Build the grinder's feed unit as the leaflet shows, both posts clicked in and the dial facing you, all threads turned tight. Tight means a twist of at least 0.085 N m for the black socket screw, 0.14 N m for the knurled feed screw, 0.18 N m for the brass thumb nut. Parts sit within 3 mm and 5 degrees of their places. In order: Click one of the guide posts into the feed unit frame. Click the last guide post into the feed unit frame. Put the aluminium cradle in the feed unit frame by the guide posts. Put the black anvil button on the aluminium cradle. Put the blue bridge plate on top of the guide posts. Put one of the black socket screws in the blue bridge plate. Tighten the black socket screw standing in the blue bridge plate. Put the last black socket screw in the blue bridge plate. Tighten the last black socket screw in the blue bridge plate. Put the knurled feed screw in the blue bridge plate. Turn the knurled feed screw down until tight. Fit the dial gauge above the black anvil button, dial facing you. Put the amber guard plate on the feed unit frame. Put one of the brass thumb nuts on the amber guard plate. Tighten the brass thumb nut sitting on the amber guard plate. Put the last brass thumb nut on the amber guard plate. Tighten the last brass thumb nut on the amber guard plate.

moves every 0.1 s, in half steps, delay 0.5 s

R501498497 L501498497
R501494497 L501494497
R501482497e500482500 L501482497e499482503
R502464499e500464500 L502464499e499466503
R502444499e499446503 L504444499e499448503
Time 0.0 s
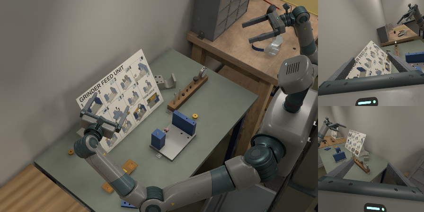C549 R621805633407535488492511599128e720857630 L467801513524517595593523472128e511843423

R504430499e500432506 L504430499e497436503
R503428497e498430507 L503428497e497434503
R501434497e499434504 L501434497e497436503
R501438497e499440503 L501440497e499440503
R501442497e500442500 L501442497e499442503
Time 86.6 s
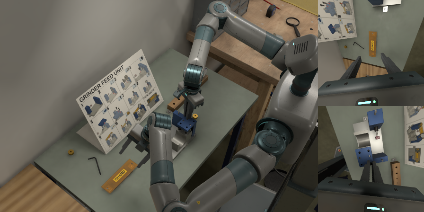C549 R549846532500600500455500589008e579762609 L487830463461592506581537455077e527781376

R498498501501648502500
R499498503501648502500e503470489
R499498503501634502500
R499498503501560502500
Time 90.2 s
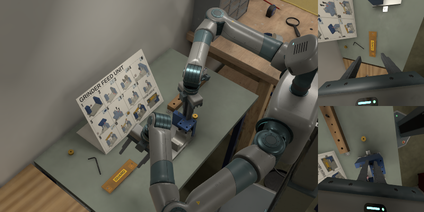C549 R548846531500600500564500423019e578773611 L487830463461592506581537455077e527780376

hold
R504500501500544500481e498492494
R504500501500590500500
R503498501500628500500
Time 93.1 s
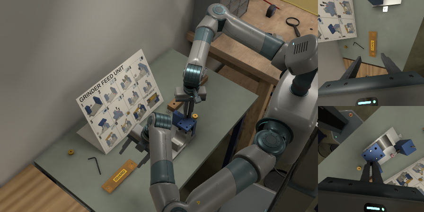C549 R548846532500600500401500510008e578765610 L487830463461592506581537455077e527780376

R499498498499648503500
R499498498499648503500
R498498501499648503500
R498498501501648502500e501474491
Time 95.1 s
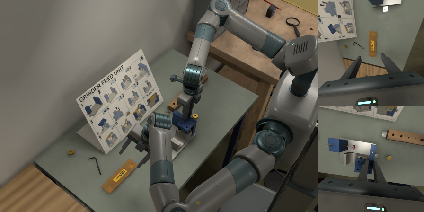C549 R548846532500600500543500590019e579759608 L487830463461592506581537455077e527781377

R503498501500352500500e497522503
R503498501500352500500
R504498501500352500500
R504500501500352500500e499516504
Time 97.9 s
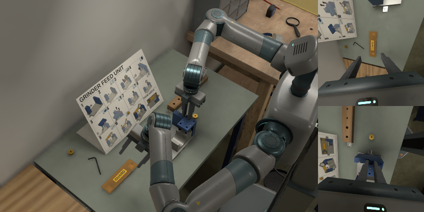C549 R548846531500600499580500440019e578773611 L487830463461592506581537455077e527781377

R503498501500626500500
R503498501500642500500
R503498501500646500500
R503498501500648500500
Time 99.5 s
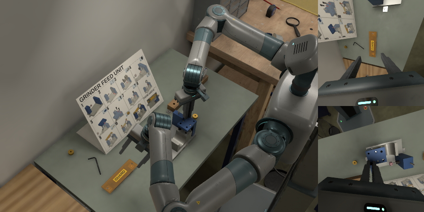C549 R548846532500600500409500458008e578767610 L487830463461592506581537455077e527781376

R501498497499602503500
R501498497499584503500
R501498497498564501500
R499498498498554501500
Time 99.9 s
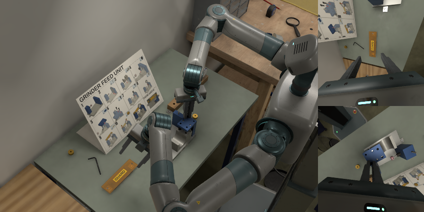C549 R548846532500600500402500482008e578767610 L487830463461592506581537455077e527781376

R499498498498550501500
R499498498499554503500
R499498498499580503500
R499498498499608503500e501484496
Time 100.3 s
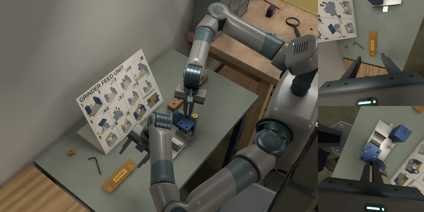C549 R549846532500600500407500536008e578765610 L487830463461592506581537455077e528781376

R499498498499632503500
R499498498499642503500
R499498498499646503500
R497498499501648502500e500480494
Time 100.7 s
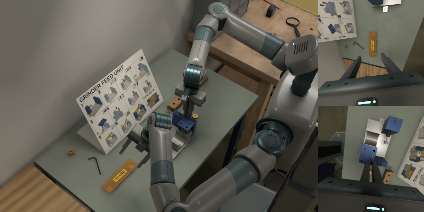C549 R549846532500600500419500558008e579764610 L488830463461592506581537455077e528781376

R497498499501648502500
R498498501501648502500
R498498501501648502500e501476491
R498498501499648503500
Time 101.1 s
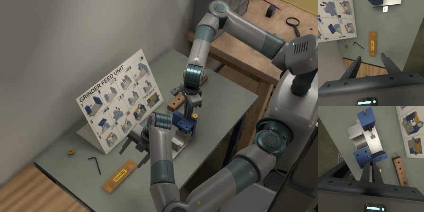C549 R549846532500600500473500596008e579762609 L487830463461592506581537455077e527780376

R498498501501648502500e503468491
R499498503501634502500
R499498503501560502500
R499498503501474502511
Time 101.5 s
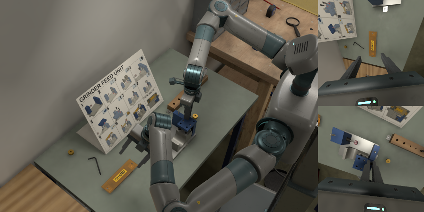C549 R549846531500600500558500581008e579758608 L487830463461592506581537455077e527780376

R501498502501402502500
R501498502501368502500
R503498501500356500500
R503496501500352500500e498522507
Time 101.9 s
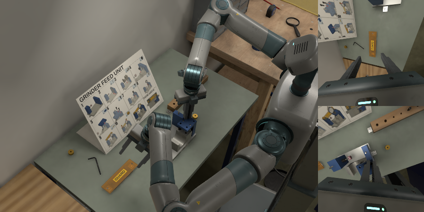C549 R548846531500600500597500524008e579754607 L487830463461592506581537455077e527780376

R504498501500352500500
R504498501500352500500
R504498501501352502500
R503498501501352502500
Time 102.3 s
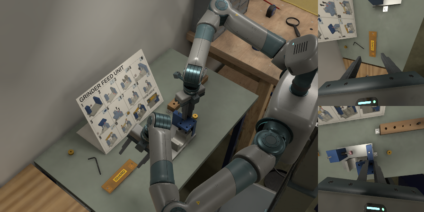C549 R548846531500600500568500573019e579757608 L487830463461592506581537455077e527780377

R503498501501352502500
R502498499500352500500e497520503
R503500501500352500500
R503498501500352500500
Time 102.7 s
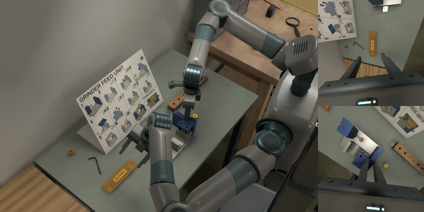C549 R548846531500600500495500600019e579760609 L487830463461592506581537455077e527781376

R503500501500352500500
R503498501500352500500
R503498501502352499500e496518499
R503498501501352502500
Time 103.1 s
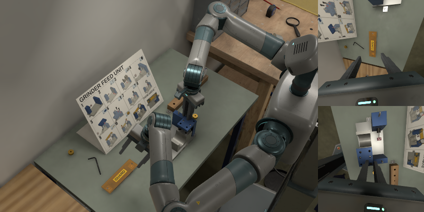C549 R548846531500600500432500573019e579763610 L487830463461592506581537455077e527780376

R504498499501352502500
R504500501500352500500e497516499
R503498501502352499500
R503498501502350499500
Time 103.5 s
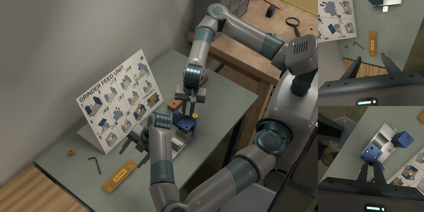C549 R548846532500600500400500502019e578766610 L487830463461592506581537455077e527780376

R502498499500350500500
R503498501500352500500e497514499
R503500501500352500500
R503498501501352502500
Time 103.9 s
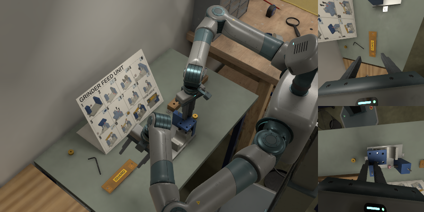C549 R548846532500600500428500430019e578769611 L487830463461592506581537455077e527780376

R503498501501352502500
R504498501501358502500
R504498501500396500500
hold
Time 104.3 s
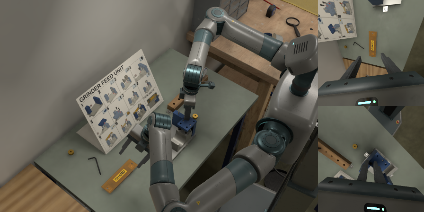C549 R548846532500600500510500401019e578771611 L487830463461592506581537455077e527780376

R503498501500476500500
hold
hold
hold
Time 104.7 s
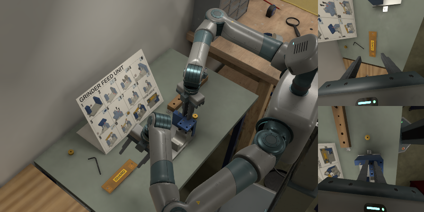C549 R548846531499600500575500434019e578773611 L487830463461592506581537455077e527780376

R503500501500544500481e498492494
R503500501500588500500
R503498501500626500500
R503498501500642500500
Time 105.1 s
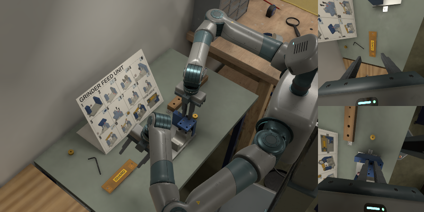C549 R548846532500600500582500443019e578774611 L487830463461592506581537455077e527780376

R503498501500646500500e498490494
R503498501500648500500
R502498499500648500500
R502498499500644500500e499488496
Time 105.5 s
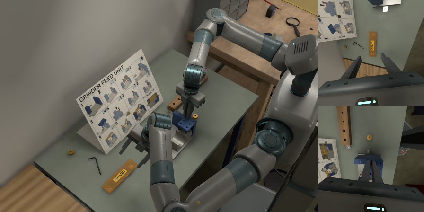C549 R548846531500600500558500418009e578772611 L487830463461592506581537455077e527780376

R502498499500618500500
R502498499498590501500
R502498499498566501500
R502498499498556501500
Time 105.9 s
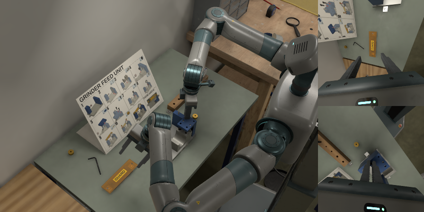C549 R548846532500600500483500401009e578771611 L487830463461592506581537455077e527780376

R502498499498550501500
R502498499500554500500e499494498
R502498499500578500500
R502498499501608502500
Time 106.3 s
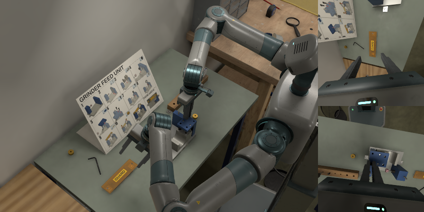C549 R548846532500600500432500426009e578769610 L487830463461592506581537455077e527780376

R502498499501630502500e501484496
R502498499499642503500
R502498499499646503500
R502498499499648503500e501484496
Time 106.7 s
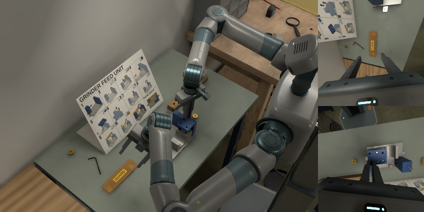C549 R548846532500600500413500450009e578768610 L487830463461592506581537455077e527780376

R499498498498648501500
R499498498498648501500
R499498498499648503500e503476497
R500498500499648503500
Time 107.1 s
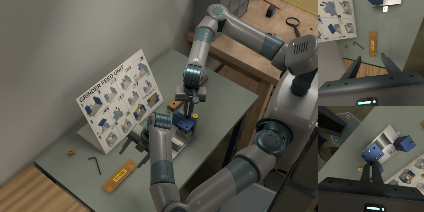C549 R548846532500600500402500520009e578766610 L487830463461592506581537455077e527781376

R500498500501648502500
R500498500501648502500
R500498500501650502500
R500498500501650502500
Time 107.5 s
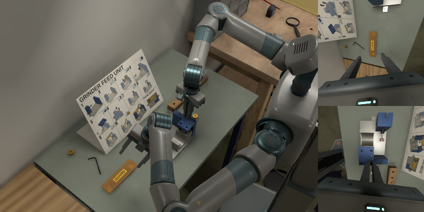C549 R549846532500600500446500584009e579763609 L488830463461592506581537455077e527780376

R500498500501648502500e501474491
R500498500501648502500
R500498500501648502500
R500498500499634503500
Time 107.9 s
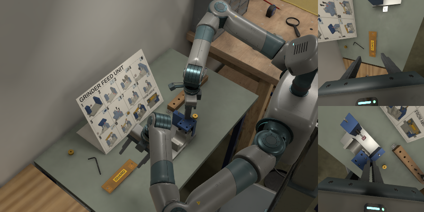C549 R549846532500600500522500597009e579760608 L487830463461592506581537455077e527781376

R500498500499560503500
R501498502500474500510
R501498502500402500500e497516505
R503498501500368500500
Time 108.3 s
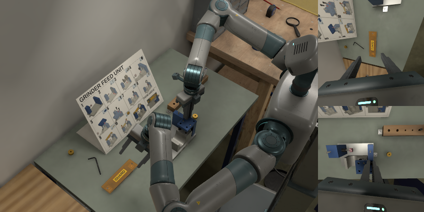C549 R548846531500600500585500552009e579756607 L487830463461592506581537455077e527781377

R503498501500356500500
R504498501500352500500
R503498501500352500500
R503498501500352500500e498524507
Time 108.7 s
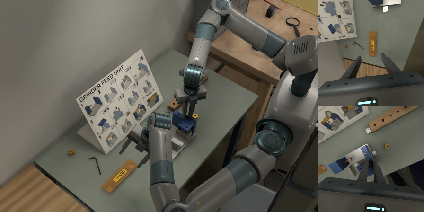C549 R548846531500600500591500542019e579755607 L487830463461592506581537455077e527781377

R502498499500352500500
R503498501500352500500
R504498499500352500500
R503498501500352500500e497522503
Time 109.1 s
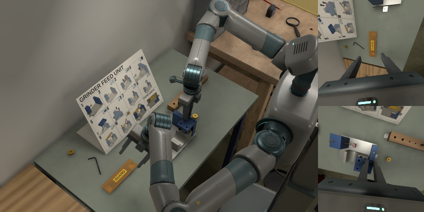C549 R548846532500600500544500590019e579758608 L487830463461592506581537455077e527780377

R503500501500350500500
R503498501500350500500
R504500501500352500500e499516504
R504498501500352500500
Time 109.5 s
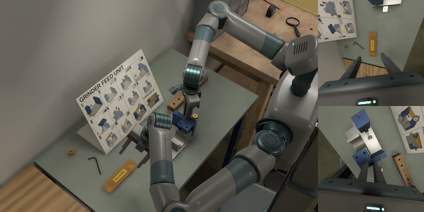C549 R548846531500600500457500590019e579763609 L487830463461592506581537455077e527781376

R503498501500352500500
R502498499500352500500
R502498499500352500500
R503500501500352500500e499516503
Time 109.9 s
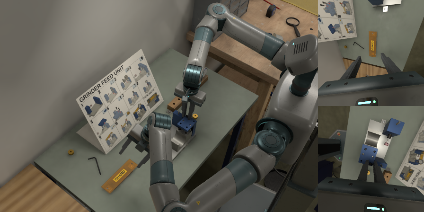C549 R548846531500600500405500531019e578766610 L487830463461592506581537455077e527780376

R503498501500352500500
R503498501500352500500
R504498501500352500500
R504498501500352500500
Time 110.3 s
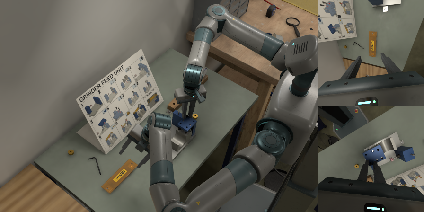C549 R548846531500600500411500454019e578768610 L487830463461592506581537455077e527781376

R503500501501352502500e497514499
R503498501501352502500
R503498501501352502500
R504498501500358500500
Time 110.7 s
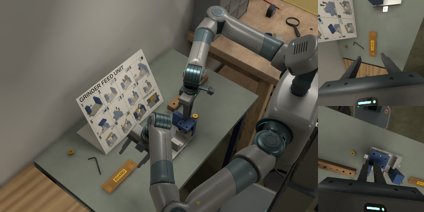C549 R548846531500600500471500404019e578770611 L487830463461592506581537455077e527780376

R503498501502396499500
R503498501502438499500
hold
hold
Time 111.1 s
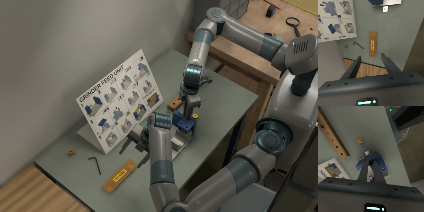C549 R548846532500600500548500412019e578772611 L487830463461592506581537455077e527780376

hold
hold
R503500501498544501482
R503500501498590501500e503490501
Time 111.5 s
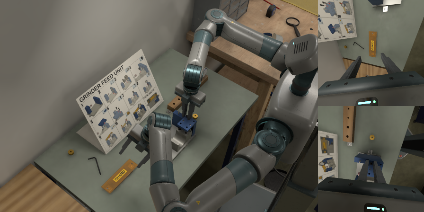C549 R548846532500600500582500443019e578773611 L487830463461592506581537455077e527780376

R503500501498628501500
R503500501500642500500
R503498501500646500500
R503498501500648500500
R502498499500648500500
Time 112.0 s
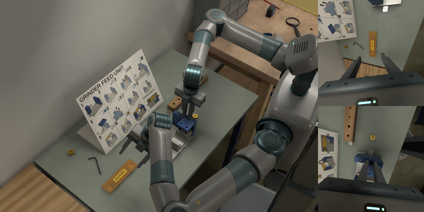C549 R548846531500600500577500436009e578773611 L487830463461592506581537455077e527780376

R502498499500644500500
R502498499500618500500e499490496
R502498499500590500500
R502498499500566500500
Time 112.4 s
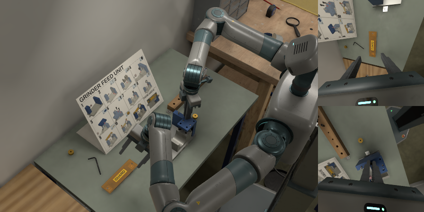C549 R548846532500600500522500403009e578771611 L487830463461592506581537455077e527781376

R502498499500556500500
R502498499500550500500
R502498499498550501500
R502498499498548501500
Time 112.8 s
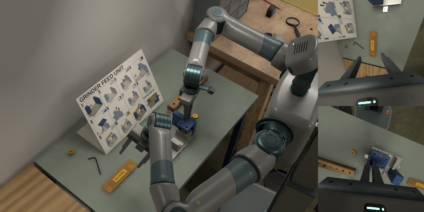C549 R548846532500600500449500414009e578770611 L487830463461592506581537455077e527781377

R502498499498548501500
R502498499501548502500
R502498499501550502500e499492496
R502498499501550502500
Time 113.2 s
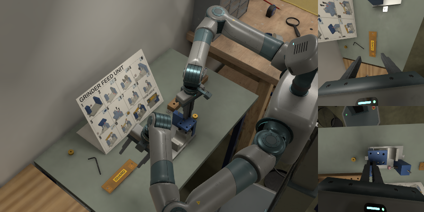C549 R548846532500600500421500439009e578769610 L487830463461592506581537455077e527780376

R501498497498554501500
R501498497498578501500
R501498497498606501500e502486499
R501498497498630501500
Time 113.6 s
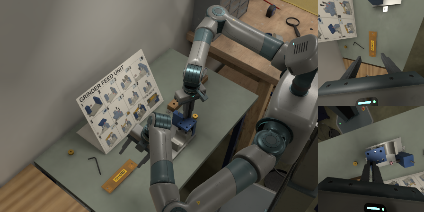C549 R548846532500600500409500459009e578768610 L487830463461592506581537455077e527780376

R501498497499638503500
R499498498499618503500
R499498498499590503500
R499498498499566503500
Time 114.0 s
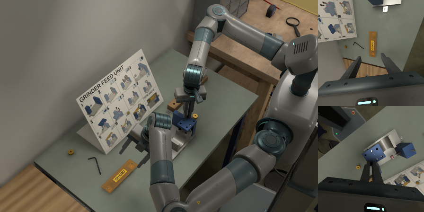C549 R548846532500600500400500495009e578767610 L487830463461592506581537455077e527780376

R499498498499554503500
R499498498499550503500
R499498498501554502500
R500498500499578503500e501488496
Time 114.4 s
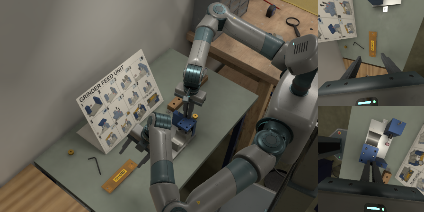C549 R549846532500600500419500559009e578764610 L487830463461592506581537455077e527781376

R500498500499606503500
R500498500499630503500
R500498500500642500500
R500498500500646500500e502474493
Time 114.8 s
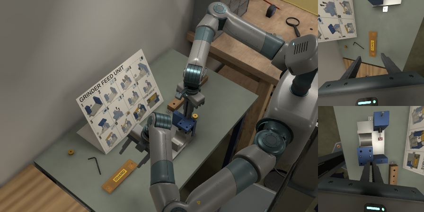C549 R549846532500600500441500581009e579763609 L487830463461592506581537455077e527780376

R500498500500648500500
R500498500501648502500
R500498500501650502500
R500498500501648502500
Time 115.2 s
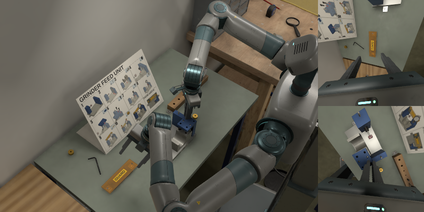C549 R549846532500600500493500600009e579761609 L487830463461592506581537455077e527781376

R500498500501634502500
R501498502501560502500
R501498502501474502510
R501498502501402502500
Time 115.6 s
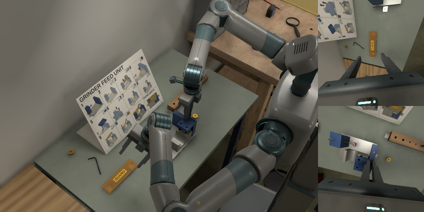C549 R549846531500600500566500575009e579757608 L487830463461592506581537455077e527781376

R501498502500368500500e499520509
R503498501500356500500
R503498501500352500500
R504498499500352500500
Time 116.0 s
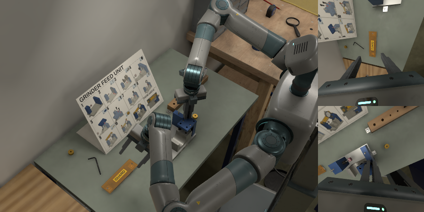C549 R548846531500600500597500525009e579755607 L487830463461592506581537455077e527781377

R504498499500352500500
R502498499500352500500
R503498501500352500500e497520505
R503498501500352500500
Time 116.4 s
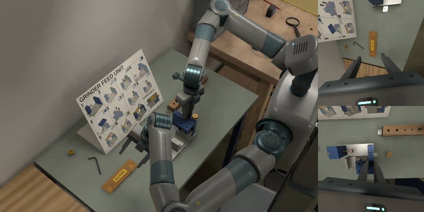C549 R548846532500600500561500580019e579758608 L487830463461592506581537455077e527781377

R503498501501352502500
R504500501500352500500
R503500501500352500500
R503498501500352500500e499518503
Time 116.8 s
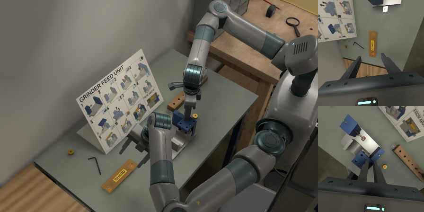C549 R548846531500600500495500600019e579761609 L487830463461592506581537455077e527781377

R503498501500350500500
R503498501500350500500
R504498501500352500500
R503498501500352500500e499516503
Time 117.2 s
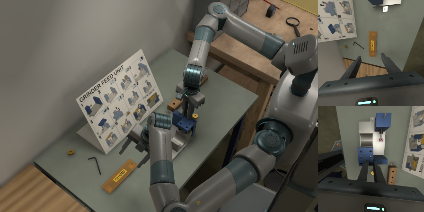C549 R548846531500600500419500558019e578765610 L487830463461592506581537455077e527780376

R503498501500352500500
R503498501500352500500
R502498499500352500500
R503498501501352502500e497516499
